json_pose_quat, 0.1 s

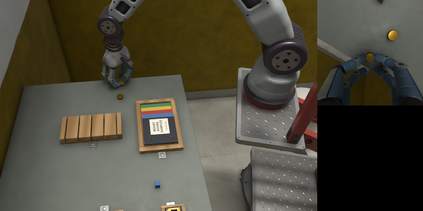R 823 22 875, 0 0 -100, 58 81 0, 19, tips 18 -17 147, 18 18 146, -18 17 146, -18 -16 146. Base. Camera 518 815 1660, 13 -66 -74, -98 -19 0
{"arm": {"position": [0.823, 0.022, 0.875], "rotation": [0.002, 0.306, 0.952, 0.002], "gripper": 0.019, "thumb": [0.018, -0.017, 0.147], "index": [0.018, 0.018, 0.146], "middle": [-0.018, 0.017, 0.146], "ring": [-0.018, -0.016, 0.146]}, "base": [0.000, 0.000, 0.000]}

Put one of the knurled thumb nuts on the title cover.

{"arm": {"position": [0.823, 0.022, 0.874], "gripper": 0.000, "thumb": [0.018, -0.005, 0.141], "index": [0.018, 0.000, 0.139], "middle": [-0.018, 0.000, 0.139], "ring": [-0.018, 0.001, 0.139]}}
